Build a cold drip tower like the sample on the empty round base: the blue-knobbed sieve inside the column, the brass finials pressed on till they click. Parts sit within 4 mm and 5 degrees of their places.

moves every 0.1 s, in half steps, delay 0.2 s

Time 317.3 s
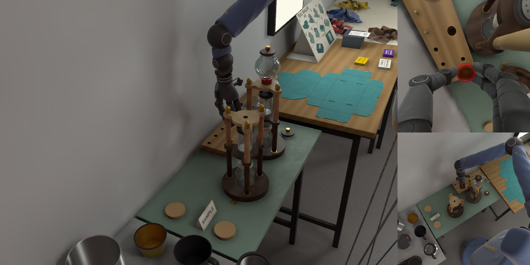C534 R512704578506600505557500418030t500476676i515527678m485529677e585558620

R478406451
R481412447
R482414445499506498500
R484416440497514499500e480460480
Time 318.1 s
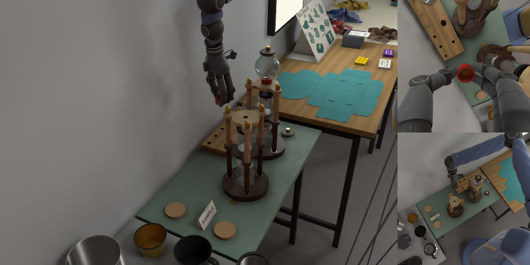C534 R505667555506600503544500410029t500476676i515526678m485529677e577535612

R520428427498534501500e492442479
R530434425497536499500e496448482
R543444425497534499500e502472495
R552456426497532499500e505490502
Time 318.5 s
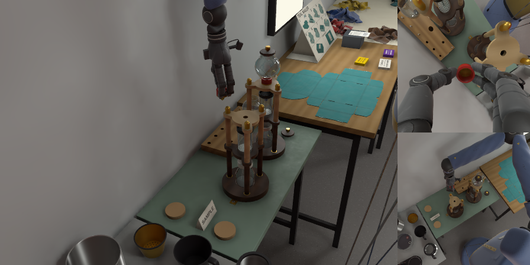C534 R510650537506600501517500401029t500475676i515525678m485529676e575523608

R559476429497528499500e501502502
R562496437497524499500e499514504
R549524452497520499500e495530504
R530546472497514499500
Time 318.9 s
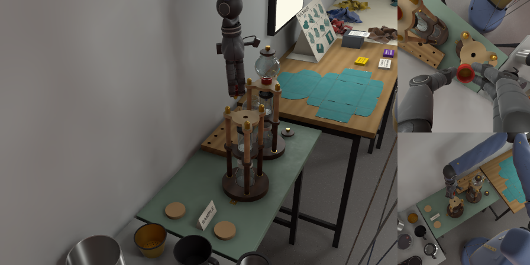C534 R521646524505600499498499400029t500475676i515525678m485529676e575521607

R512548487
R504536494499502498500
R501518496
hold
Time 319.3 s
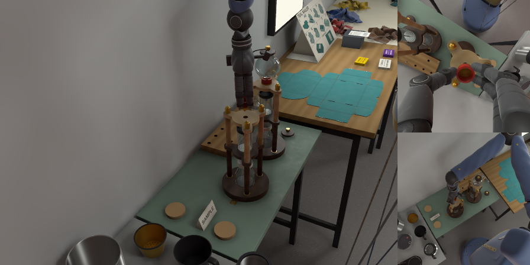C534 R525656521506600497492498400029t500475676i515525678m485529676e573529608

hold
R503496497
R503498497501500502500
R502502495501500504500
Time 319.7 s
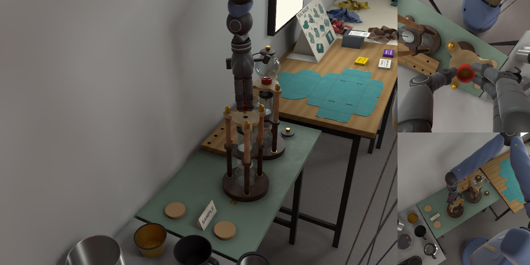C534 R525656521506600497492498400029t500475676i515525678m485529676e573530607

R502508495503500503500
R502514495505500502500
R502516495503500503500
R502520495
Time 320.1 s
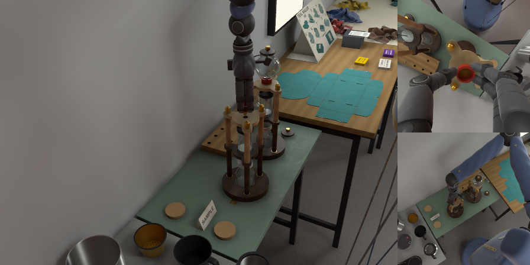C534 R525659521504600499492500400029t500475676i515525678m485529676e572531607

R503520497
R504520499
R501516497e497510499
R501510497
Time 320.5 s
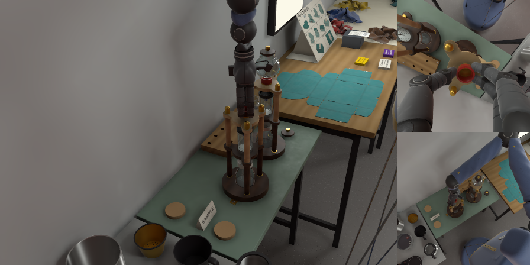C534 R526664521503600500492500400029t500475676i515525678m485529676e571534607

hold
hold
hold
Rt500507498i500493498m500497500
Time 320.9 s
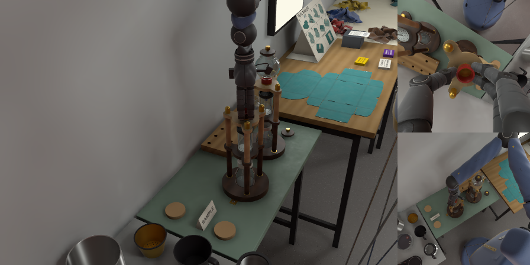C534 R526665520503600500492500400029t500475676i515525678m485529676e571534606

R499498496t500502499i500497499m500499500
Rt500499500i500501500m500501500
Rt500498500i500502500m500502500
R501498497t500497500i500503500m500503500
R503492497t500496500i500504500m500504500
R503478497t500486500i500513500m500513501
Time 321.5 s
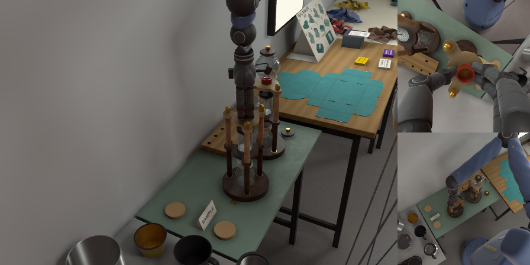C534 R525665520503600500492500400034t500473677i515528678m485531677e571534606

R499464498t500479500i500520500m500521501
R494452506t500474500i500525500m500527501
R486450520t500473500i500527500m500529500
R470460545t500478500i500522500m500522500e525472516
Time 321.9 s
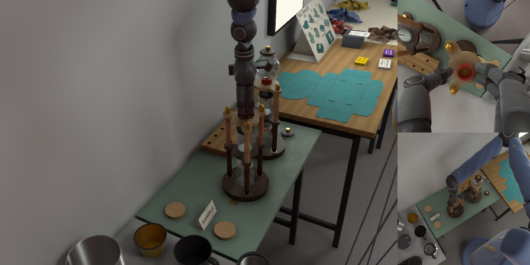C534 R525659521503600500492500400065t500457677i515542678m485546678e573530607

R453476570m500511500e529480521
R446490586m500501500
R448500591
R453508594503500501500
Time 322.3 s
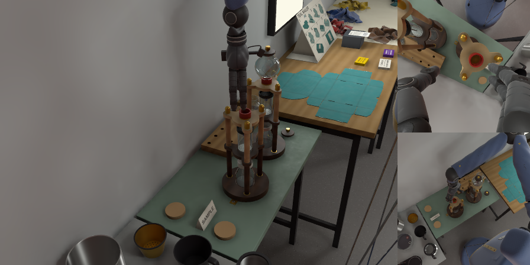C534 R517652533503600499492500400114t500432677i515567679m485570678e579525612

R460512593e523508522
R465516596e526510525
R474520597501502504500e529514526
R485526599e531516527
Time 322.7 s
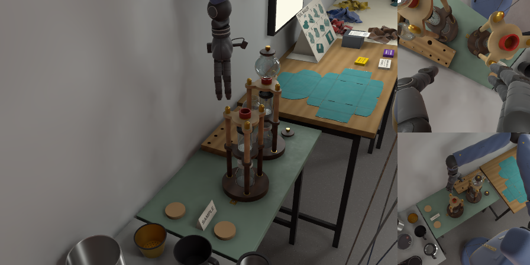C534 R507655555504600500492500400114t500431677i515567678m485569678e584527617

R496528599
R506532598
R519536598
R529534592e546520534
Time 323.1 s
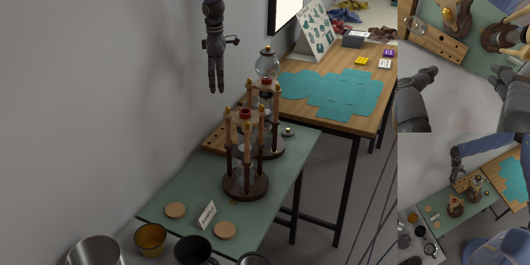C534 R504661577503600500491500400114t500431677i515568678m485569678e592531623

R539536590e551518535
R547538583e553520534
R554542578503500501500
R559544574
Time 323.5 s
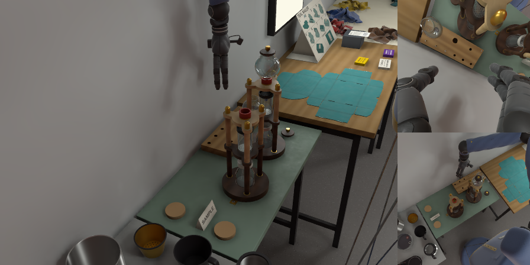C534 R511670598502600500491500400114t500431677i515568678m485568678e603535631

R565546572501500502500
R567546567e562526531
R569550562e556524526
R569556556e556536524
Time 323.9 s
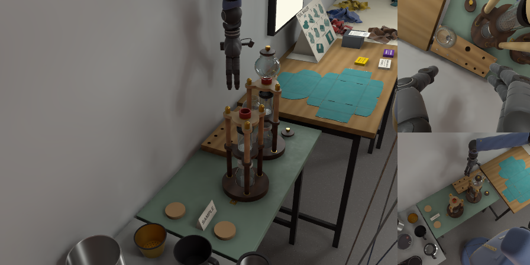C534 R524680615501600500491500400114t500431677i515568678m485568678e617540638

R566562553e565560527
R556568541501500502500e554566521
R541570532
R521560516
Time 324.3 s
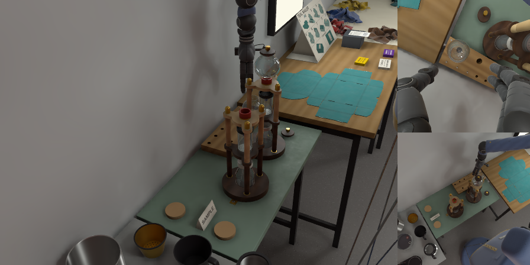C534 R539694627501600500491500400114t500431677i515568678m485568678e630550643

R507542502e497538499
R501518496e500532500
hold
hold
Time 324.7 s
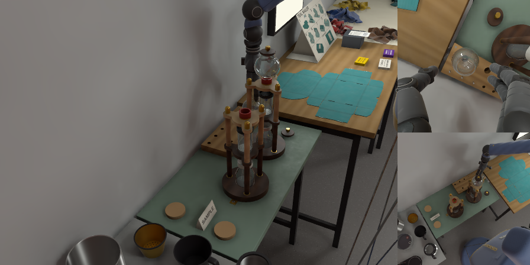C534 R543706630501600500492500400114t500431677i515568678m485568678e631557643

hold
hold
hold
R499496496
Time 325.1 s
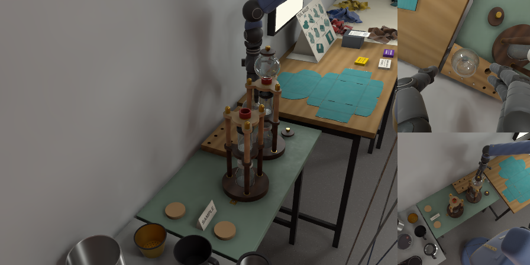C534 R543706630501600500492500400114t500431677i515568678m485568678e632557643

R498496494
hold
hold
hold
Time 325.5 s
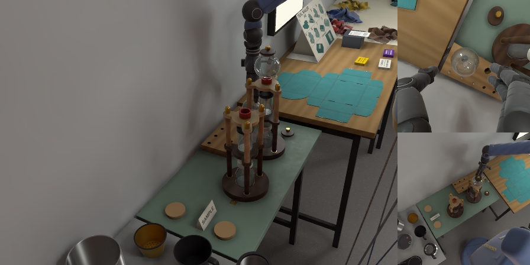C534 R543706630501600500492500400114t500431677i515568678m485568678e631558643

R501512497t500508500i500496500m500496500
R501528497
R503542497502500499500t500506500i500496500m500496500
R504550499t500501500i500496500m500495500
R503556497i500496500e484534491
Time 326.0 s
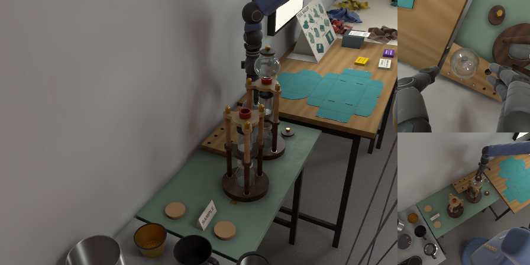C534 R543711630501600500492500400105t500438677i515565678m485565678e630561643

R501552497i500496500m500495500e484532491
R501544497t500502500i500496500m500495500e484530491
R501534497t500503500i500496500m500495500
R501516497i500495500m500495500
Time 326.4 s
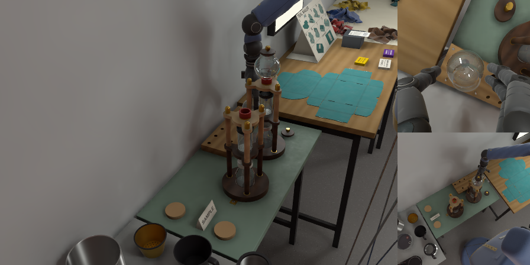C534 R543723630501600500492500400100t500438677i515560678m485560678e626568641

Rt500503500i500495500m500495500
Rt500503500i500495500m500499500
Rt500503500i500495500m500501500
Rt500503500i500500499
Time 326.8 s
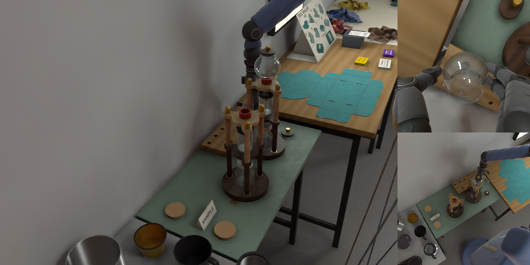C534 R543726630501600500492500400091t500441677i515555678m485556678e626569641

Rt500503500i500501500
Rt500503500
Rt500504500
Rt500504500
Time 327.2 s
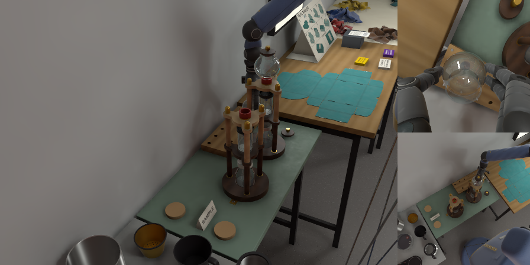C534 R543726630501600500492501400089t500444677i515555678m485557678e626569641

Rt500499500
Rt500505500i500494500m500495500
Rt500511499i500489500m500490500
Rt500517498i500486499m500486499
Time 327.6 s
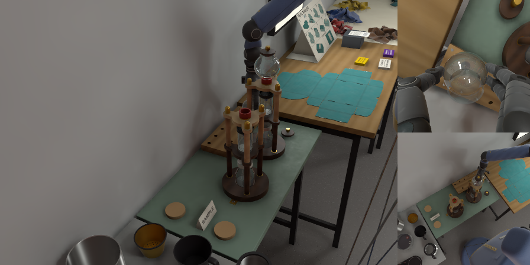C534 R543726630501600500492501400086t500447677i515555678m485556678e626569641

R501494497
R501482497t500517498i500486499m500486499
R499466496
R498452494
R495444491
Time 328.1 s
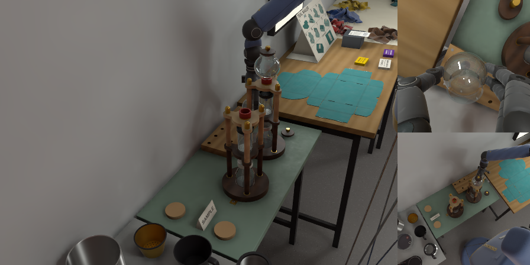C534 R543722630501600501492501400084t500448677i515554678m485555678e627567641

R477434478e487470498
R457426463e469466492
R442426451e457470486
R439430443e449474482
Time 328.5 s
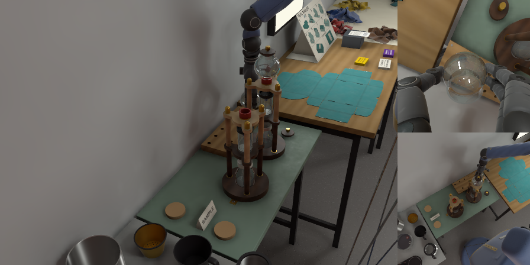C534 R538710626500600501492501400084t500448677i515554678m485555678e625560641

R438432440e446474479
R440434441
R441434436
R444434433
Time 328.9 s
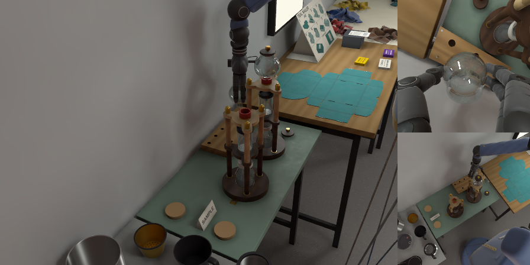C534 R524696614501600501492501400084t500448677i515554678m485555678e615554637

R449438431
R451436429e447472472
R455436423e449468472
R460436421e454470472
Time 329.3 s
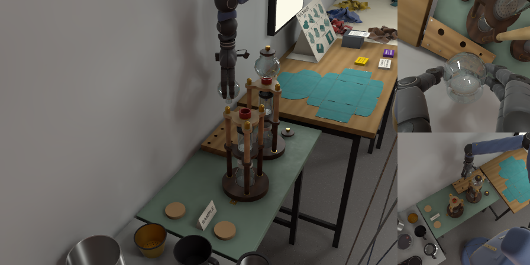C534 R512683600501600501492501400084t500448677i515554678m485555678e604548632

R468436418e456476471
R476436415e461474474
R485438412e468474477
R494440413e468476476
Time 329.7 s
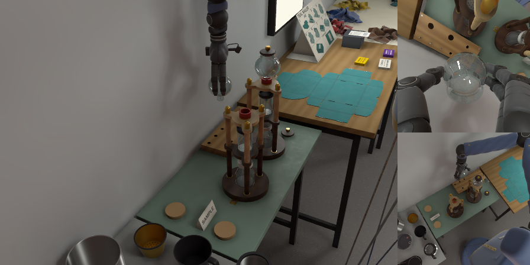C534 R505669582500600501491501400084t500448677i515554678m485555678e594541626

R501440410e469458473
R507440408e469438469
R517444407e475448471
R524446408e482466479
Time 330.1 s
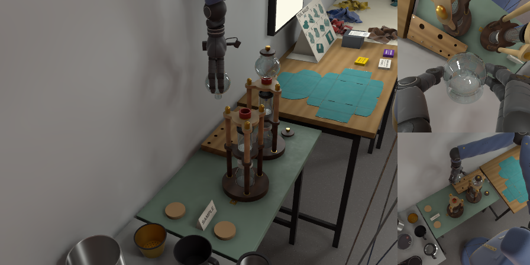C534 R504657563500600501491501400084t500448677i515554678m485555678e587531620

R531450410e482470479
R536452412e481448471
R542454410e482442468
R546458409e484460474
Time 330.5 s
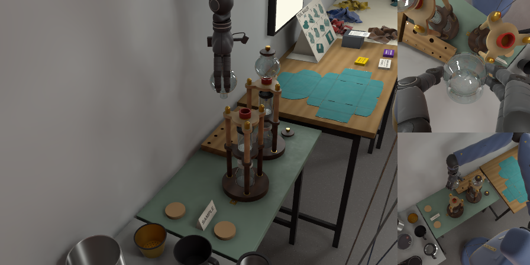C534 R512645542500600501491501400084t500448677i515554678m485555678e583521614

R551464411e483478476
R549472418e485486482
R541490436e484500487
R528504454e486508492
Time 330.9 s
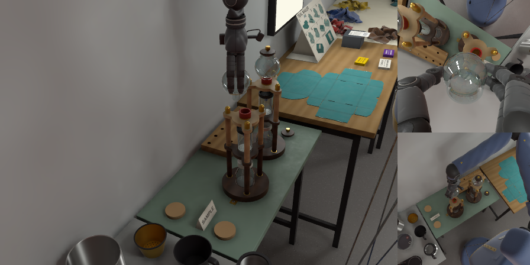C534 R522639524500600501491501400084t500448677i515554678m485555678e578513607

R515518476
R505526490
R501518496
hold
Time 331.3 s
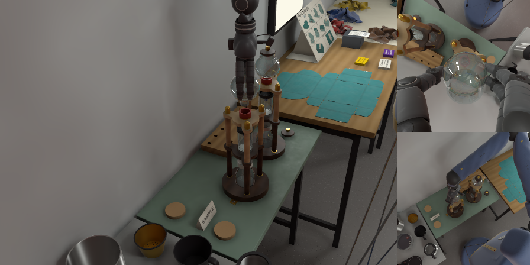C534 R525643520501600501491501400084t500448677i515554678m485555678e575516605

hold
hold
hold
R503504497501500502500
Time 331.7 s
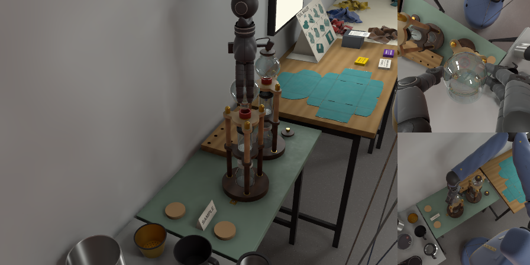C534 R525644520501600501491501400084t500448677i515554678m485555678e575516605

R504512499
R504516499503500501500
R503518497
R502518495
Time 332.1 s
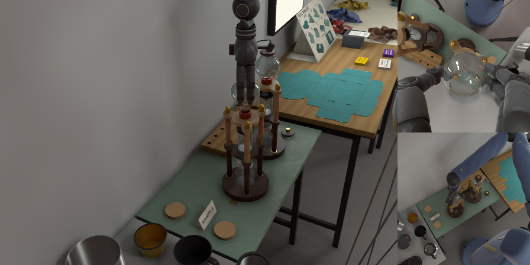C534 R525646520500600501491501400084t500448677i515554678m485555678e574518605

R501518497
R501516497
R501514497
hold
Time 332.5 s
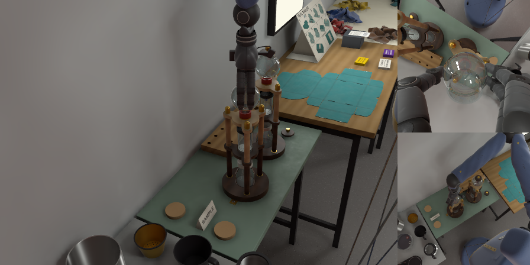C534 R525651520500600502491502400084t500448677i515554678m485555678e573521605

R501500497
hold
hold
Rt500509499i500493500m500493500
R501498497t500501500i500499500m500499500
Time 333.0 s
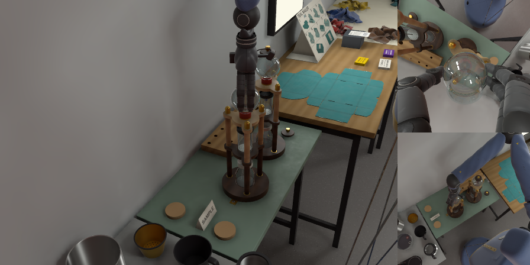C534 R525652520500600502491502400087t500446677i515555678m485556678e573522605

Rt500499500i500502500m500502500
Rt500498500i500503500m500503500
R503496497t500496500i500504500m500504500
R502492495t500490500i500508500m500508500
R501480496e508484504
R501468497i500504500m500503500
R501454497
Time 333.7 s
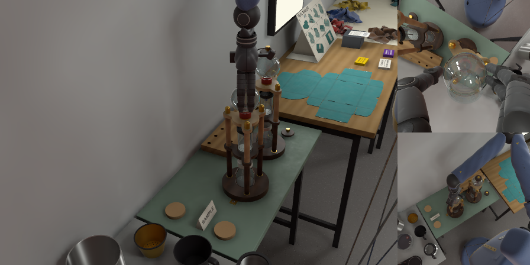C534 R525650520500600502492502400102t500438677i515562678m485563678e573521605

R501444496
R501440496
R501440496e518460502
R501450497e515464499
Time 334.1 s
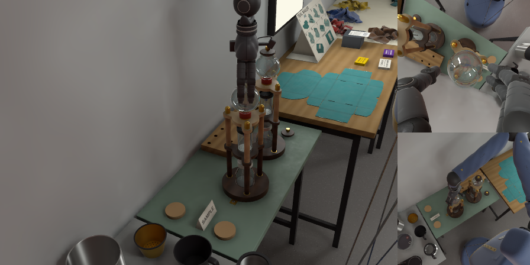C534 R525639520499600502491502400104t500436677i515563678m485563678e576513605

R501462496e514460497
R501478496e509472495
hold
hold
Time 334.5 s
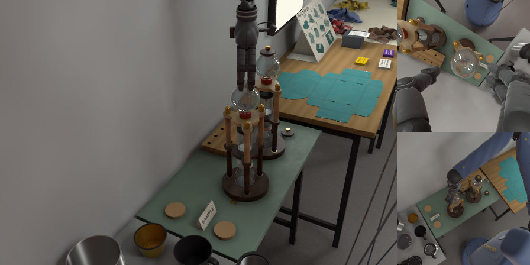C534 R525631520499600502491502400104t500436677i515563678m485563678e579505604

hold
hold
hold
R503498497
